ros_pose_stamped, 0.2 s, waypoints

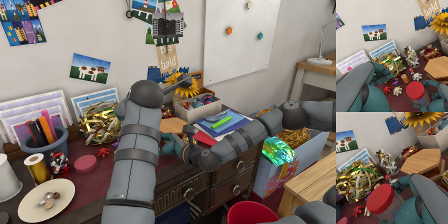R 581 219 46, 58 74 -33, 79 -62 0, 57, tips 15 10 124, 24 82 126, 6 82 125, -10 42 56, -22 42 51. L 521 264 186, 27 -19 -94, -96 -6 -27, 77, tips 15 -1 125, 21 -92 125, 4 -93 126, -13 -93 121, -28 -94 107. Camera 69 434 482, 77 -43 -48, -51 -86 -5
right_pose: {position: {x: 0.5811, y: 0.2187, z: 0.0461}, orientation: {x: -0.733, y: -0.356, z: -0.521, w: 0.253}}
right_gripper: {position: 0.0570}
right_thumb: {thumb_x: 0.0154, thumb_y: 0.0100, thumb_z: 0.1243}
right_index: {index_x: 0.0237, index_y: 0.0818, index_z: 0.1256}
right_middle: {middle_x: 0.0062, middle_y: 0.0823, middle_z: 0.1251}
right_ring: {ring_x: -0.0104, ring_y: 0.0421, ring_z: 0.0560}
right_little: {little_x: -0.0221, little_y: 0.0422, little_z: 0.0509}
left_pose: {position: {x: 0.5208, y: 0.2640, z: 0.1859}, orientation: {x: -0.709, y: 0.684, z: -0.166, w: 0.028}}
left_gripper: {position: 0.0766}
left_thumb: {thumb_x: 0.0151, thumb_y: -0.0009, thumb_z: 0.1246}
left_index: {index_x: 0.0211, index_y: -0.0922, index_z: 0.1254}
left_middle: {middle_x: 0.0038, middle_y: -0.0929, middle_z: 0.1256}
left_ring: {ring_x: -0.0128, ring_y: -0.0926, ring_z: 0.1215}
left_little: {little_x: -0.0275, little_y: -0.0937, little_z: 0.1074}

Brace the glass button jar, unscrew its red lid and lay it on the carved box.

right_pose: {position: {x: 0.5805, y: 0.2191, z: 0.0445}, orientation: {x: -0.734, y: -0.357, z: -0.520, w: 0.254}}
right_gripper: {position: 0.0421}
right_thumb: {thumb_x: 0.0183, thumb_y: 0.0546, thumb_z: 0.1113}
right_index: {index_x: 0.0215, index_y: 0.0572, index_z: 0.1207}
right_middle: {middle_x: 0.0061, middle_y: 0.0598, middle_z: 0.1189}
right_ring: {ring_x: -0.0106, ring_y: 0.0423, ring_z: 0.0558}
right_little: {little_x: -0.0217, little_y: 0.0422, little_z: 0.0508}
left_pose: {position: {x: 0.5231, y: 0.2642, z: 0.1896}, orientation: {x: -0.710, y: 0.686, z: -0.152, w: 0.035}}
left_gripper: {position: 0.0762}
left_index: {index_x: 0.0211, index_y: -0.0925, index_z: 0.1254}
left_middle: {middle_x: 0.0044, middle_y: -0.0929, middle_z: 0.1256}
left_ring: {ring_x: -0.0128, ring_y: -0.0927, ring_z: 0.1214}
left_little: {little_x: -0.0275, little_y: -0.0939, little_z: 0.1073}
